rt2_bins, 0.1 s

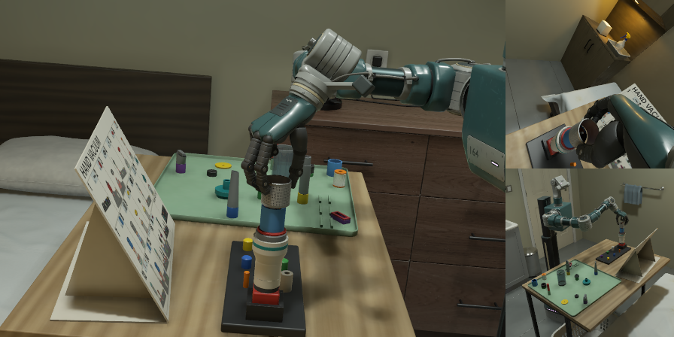R 571 165 250, -1 1 -100, 94 34 0, 41, tips 15 18 124, 24 73 126, 6 73 125, -10 42 56, -22 42 51. Base. Camera 880 1192 615, -24 -92 -31, -97 23 7

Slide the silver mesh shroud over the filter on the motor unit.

0 128 128 127 128 128 128 186 128 128 128 128 128 128 128 128 128 128 128 128 128 128 128 128 128 128
